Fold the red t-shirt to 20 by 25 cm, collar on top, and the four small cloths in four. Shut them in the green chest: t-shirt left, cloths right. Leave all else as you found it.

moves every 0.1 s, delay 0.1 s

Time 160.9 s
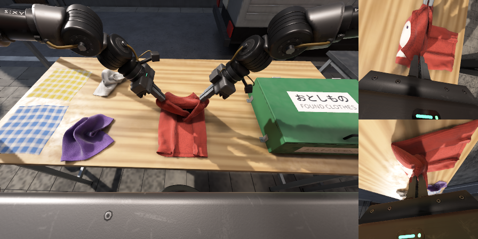C556 R521599338445583501500501400003e612516312 L483599338555584498495500400003e390523315 E500556

R499512463499491498500 L498513464500510501500
R499513464500491499500 L499512465500509501500
R499513465500491499500 L499513465500509502500
R499513466500491498500e495503505 L499514466500508502500
R499515466500492498500e492502506 L499516466500508502500
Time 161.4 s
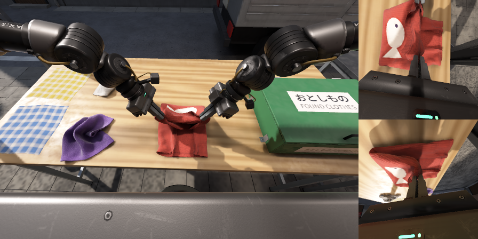C556 R520605319447585493515501401003e613519312 L483605320552585490480501402003e389525315 E500556

R499517466500493498500 L499517466500508502500
R499519468500493498500 L499518468500507502500
R500519470500493498500 L499519470500506501500
R499519474500495499500 L499519473500505501500e507511508
R499517478500496500500 L499518477500504500500e507511507
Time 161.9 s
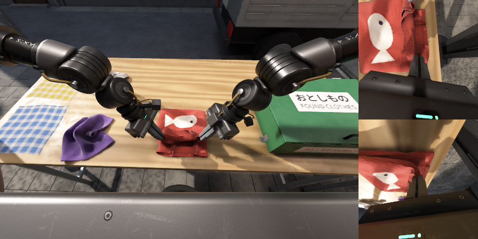C556 R520614303452587486528500404003e607522317 L483614304548586484468501405003e392529318 E500556

R499515484 L500514484500503500500e507510505
R500511488500498500500 L500511489
R500505495 L499505494
L499501497500501500500
hold
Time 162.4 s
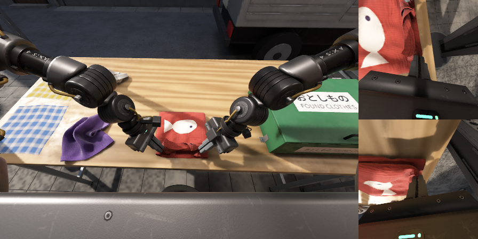C556 R520620295452587484532500405003e605528320 L482620296547586482464501407003e394534321 E500556

hold
R500500500
hold
L500500500
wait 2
R498503496502500500500e482481503 L500503498502499500500
R499505495503502500500e466464503 L499505496503498501500
R500504495e458457502 L498506494504498501500
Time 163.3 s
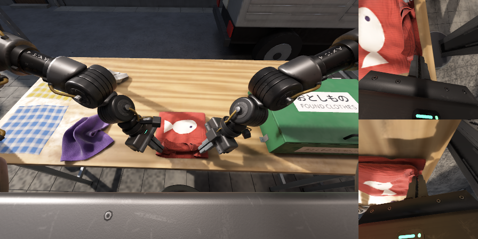C556 R519621295452587485532501405003e602526320 L482621296547587483464501407003e394534321 E500556

R500501499502501500500e462464499 L498505494504498500500
R501500501e475477498
hold
L501500500501500500500
hold
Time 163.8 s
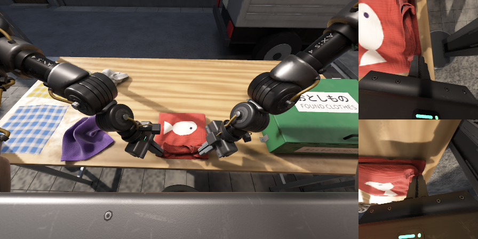C556 R520622294452587489530504405003e588511320 L482623294547588488466506406003e397536322 E500556

R500500500
hold
R500500500500501500517 L500500500500500500517
hold
R500500500500500500500 L500500500
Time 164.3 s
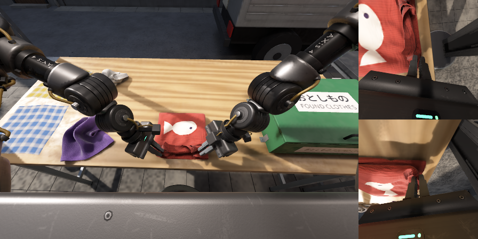C556 R520622294452587489529504404014e588512320 L482623294547588489467506406014e397536322 E500556

hold
hold
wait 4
R500501495497500500500 L500500496497500500500
R500502489494500499500e504508503 L500501491493500501500
R500503484490500499500e508515504 L500501486490500501500
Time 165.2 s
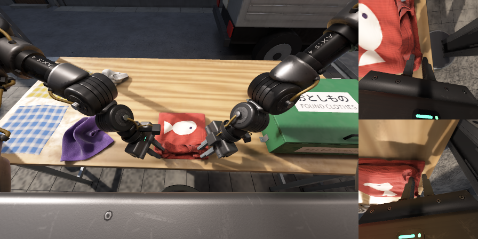C556 R519622293452587486530501405020e588512320 L482623293547587487467504406020e397536322 E500556

R499504481487501499500e511519505 L499501483487501502500
R499503480485501499500e511522504 L499501481485501502500
R499501481484500499500e514520504 L499501482483500502500
R500498484483500498500e513519502 L499498485483500503500
R501494487483500497500e513518500 L498494487484501503500
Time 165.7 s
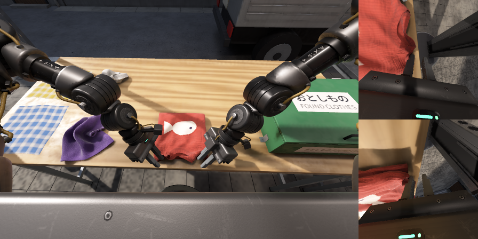C556 R519623283454582466529478407020e593521322 L482624284544583465466479408020e396539322 E500556

R503486490484499497500e514510497 L496486490485502504500
R505480493485498497500e515503495 L493479493486501504500
R507479496491499496500e515497494 L492478498492501505500
R509481500498500495500e514494492 L490481502499500505500
R512482505502500495500e514490490 L489483506503500505500
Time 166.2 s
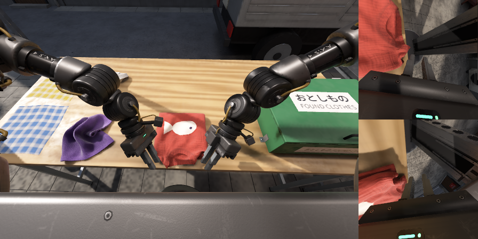C556 R522616280459575448527456415020e601525321 L479615281537577448467459415020e395536321 E500556

R514484509503500495500e512485489 L487484510503499505500
R516484514503500495500 L485485515503499505500
R518486517503500495500 L482486519503500505500
R521487521503500495500 L481487523503500504500
R523488525503500495500e518492486 L480487527503500504500
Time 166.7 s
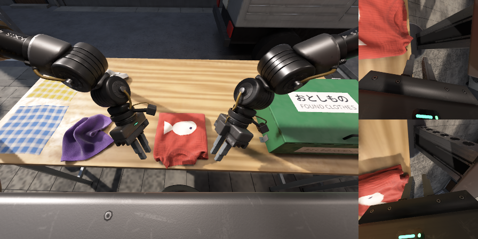C556 R530608286466581452523458412020e607517315 L471608288531583453471461413020e392524317 E500556

R523490526503500495500 L480490528503500505500
R522492525502500496500 L482492527503500504500
R518494521501500497500 L486494522502500503500
R512496516501500498500 L489496517501499502500
R506498508 L494498509
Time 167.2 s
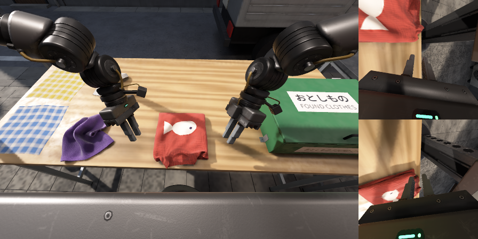C556 R540603298471585455520460411020e614513309 L462603301526586457474463411020e387517312 E500556

R502500503501500499500 L498500503501500501500
hold
hold
hold
R507494501501501499503
R515487503503502499508
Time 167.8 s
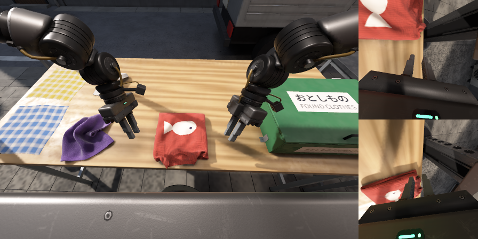C556 R541603300472585456520460410020e614512308 L461603302525587457475463410020e387516311 E500556

R524480504505502498500e524492477
R531476505506503497511e528492471
R537473507507503496500
R540472507508503496507
R542473507508503496500
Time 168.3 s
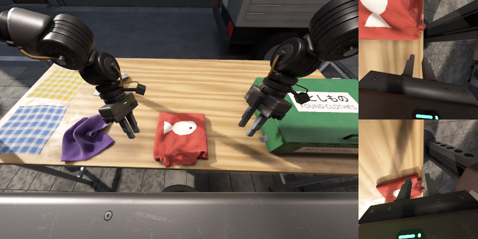C556 R554593302474590465515468406035e625508296 L461603302525587457475463410020e387516311 E500556

R542476506508504496507
R544479506508504496500
R545483506507504496500
R545486505506503496500
R546489505505502496504
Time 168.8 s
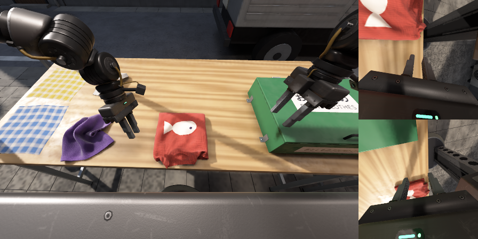C556 R575581306477595480506481402049e638506277 L461603302525587457475463410020e387516311 E500556

R546491505504501495500
R547491505504501495500e510503479
R548492504504502496500e507496475
R549492504504502496503e503488472
R540494503504501496500e499487479
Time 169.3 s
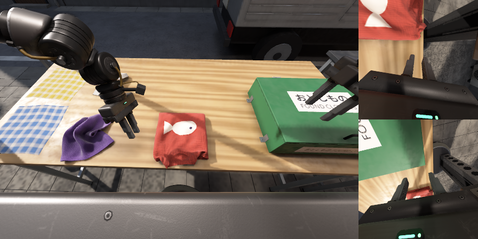C556 R599576308482598488502488401053e645508264 L461603302525587457475463410020e387516311 E500556

R522497502
hold
hold
hold
hold
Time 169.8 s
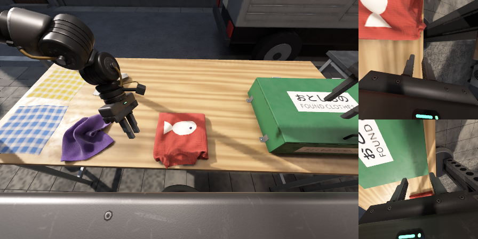C556 R609575309485599492501492400056e645505258 L461603302525587457475463410020e387516311 E500556

E498500
E481497
E452491
E419485
E397481
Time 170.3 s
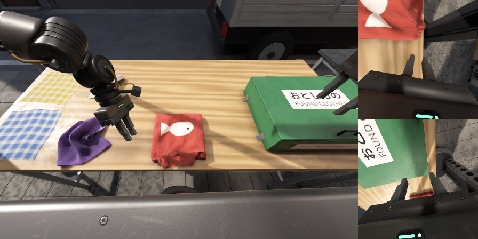C555 R604575316486599491507492401056e643505267 L457603299528587459481463409020e383517304 E496555

E395481
E416484
hold
hold
hold
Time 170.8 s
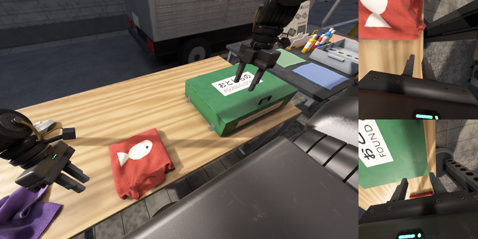C550 R555577353491599485551492414056e611507327 L431605272543587476524463410020e362518242 E470550

hold
hold
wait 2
R500498499 L500498500e501496500
R500494499e500493500 L500493500e501491500
R500486500e500486500 L500486500e501484500
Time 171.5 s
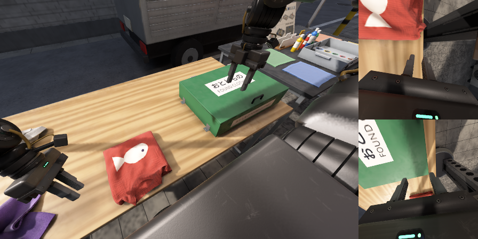C550 R552577354492599485553492416056e609507330 L430605270544587477526463411020e362518239 E468550

R500478500e499479500 L500479500e500479499
R500472500e499475499 L500473500e500475498
R500473500e499475499 L500473499e500475498
R500475500e499476500 L500475499e500476498
R500479499e500479500 L500479500e500479500
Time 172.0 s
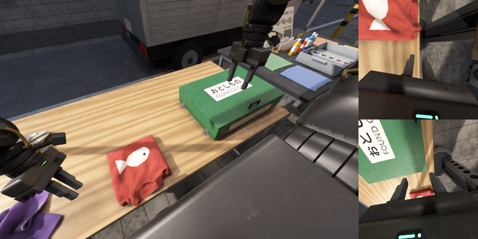C550 R552575354492599485553492416056e609506329 L430603270544587477526464411020e363517238 E468550

R500479500e500479500 L500479500e500479500
R500480500e500479501 L500480500e500480500
R500479500e500479501 L500479500e500479500
R500482499e501480501 L500482500e500480501
R500488500e501485502 L500488500e500485502
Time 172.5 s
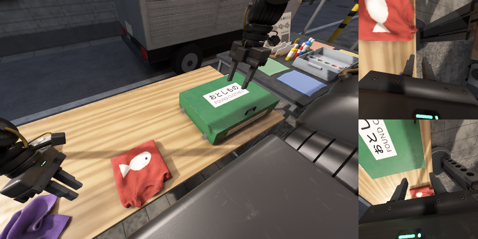C550 R552575354492599485553492416056e608506329 L430603270544587477526463411020e363517238 E468550

L500495500
hold
hold
hold
R500499499
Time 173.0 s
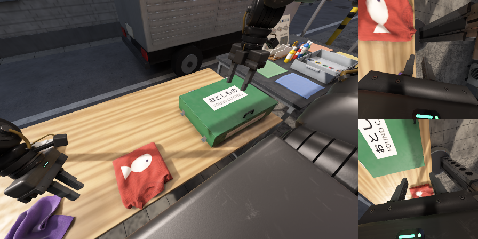C550 R552577354492599485553492416056e609507329 L430605270544587477526463411020e363517238 E468550

hold
B500500497
B500500490
B499500482
B499500474
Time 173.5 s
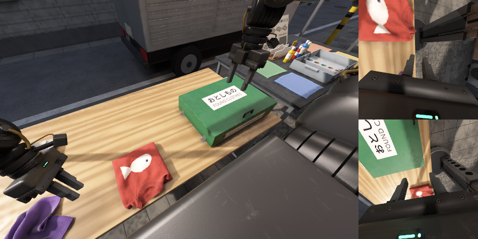C550 R552577354492599485553492416056e609507330 L430605270544587477526463411020e363517239 E468550

B499500467
R501500499500501500500 B499500459
B498500452
B498500446
L501500500 B497500440
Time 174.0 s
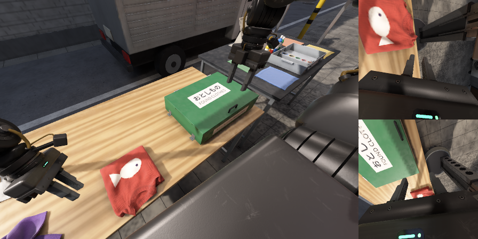C550 R552577354492599485553492415056e609507329 L430605270544587477526463411020e363517238 E468550

B497500435
B497500429
L501499500 B498500424
B497500423
B497500418
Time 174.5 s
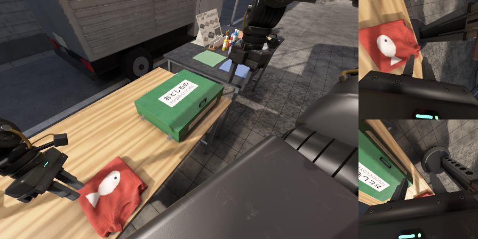C550 R552577354492599485553492415056e609507330 L430605270544587477526463411020e363517239 E468550

B497500415
B497500413
L500500500 B496500413
B496500414
B497500413
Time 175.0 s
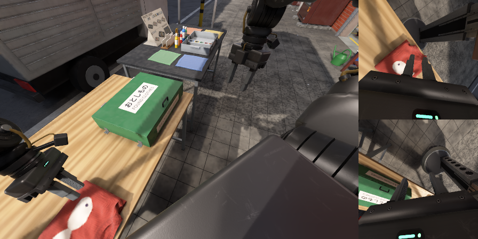C550 R552577354492599485553492415056e609507329 L430605270544587477526463411020e363517239 E468550

B497500414
B497500415
B497500418
B497500422
B497500426
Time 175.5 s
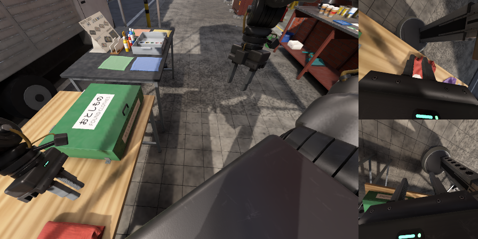C550 R552577354492599485553492415056e609507329 L430605270544587477526463411020e363517239 E468550

B497500430
B497500436
B497500442
B498500447
B498500454
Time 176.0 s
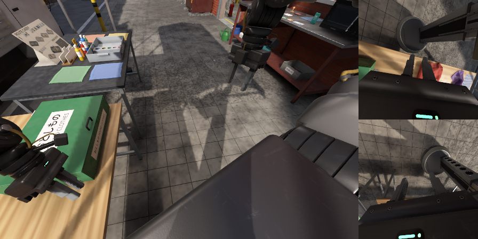C550 R552577354492599485553492415056e609507329 L430605270544587477526463411020e363517239 E468550

L499500499 B499500460
B499500468
B499500475
B499500483
R499499500 L499500499 B499500491
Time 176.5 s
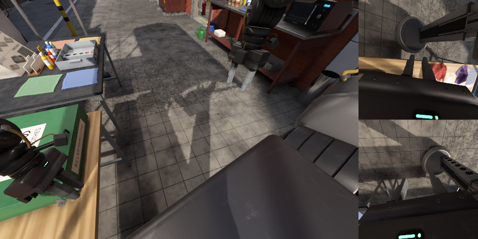C550 R552577354492599485553492415056e609507329 L430605270544587477526463411020e363517239 E468550

B502500501
B507500514
B515500530
R497501502 L498501501 B523501546
L497501501 B530501559
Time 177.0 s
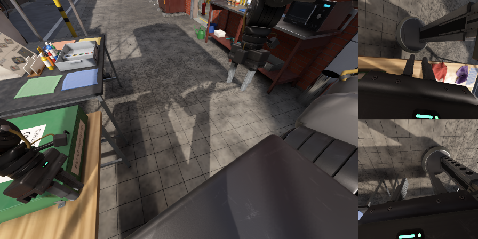C550 R551576354491599486553492415056e608507330 L429604270544587477526464411020e362518239 E468550

R496500502499499500500 B535502568
B538502572
B540503577
B539503576
B537503572
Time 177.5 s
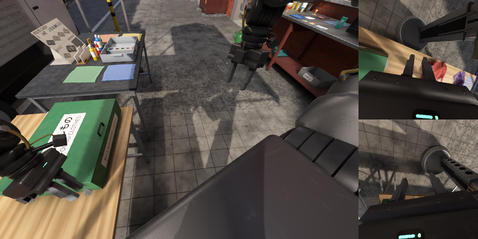C550 R551577354491598485553491416056e608507330 L429605270544587477526463411020e362517238 E468550

B533502562
B527502551
R502500498501500500500 B520501538
B512501524
R503499498
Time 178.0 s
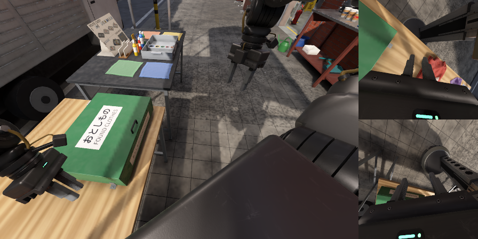C550 R552577354492598485553491416056e609507329 L430605270544587477526463411020e363517238 E468550

R504499498 L503499499
hold
hold
hold
R498500501
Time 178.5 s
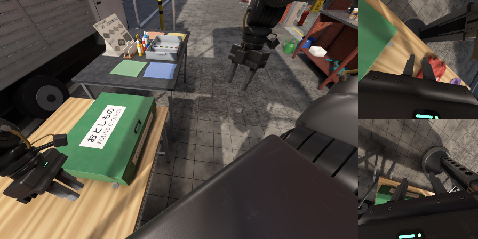C550 R552577354492599485553492416056e608507330 L430604270544587477526464411020e362518239 E468550

L499500500
hold
hold
hold
hold
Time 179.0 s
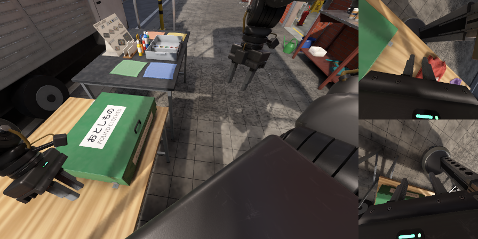C550 R552577354492599485553492416056e609507330 L430605270544587477526463411020e362517239 E468550

E512501
E539503
E572505
E598506
E605507
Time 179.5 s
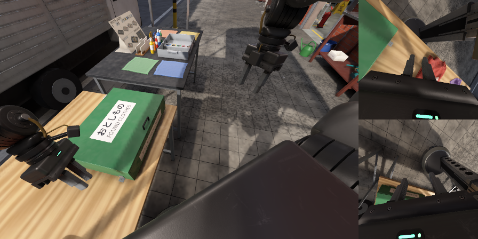C550 R567576347490599486543492410056e620507315 L435604278541587472515463408020e365517256 E475550

E592506
E560504
hold
hold
hold
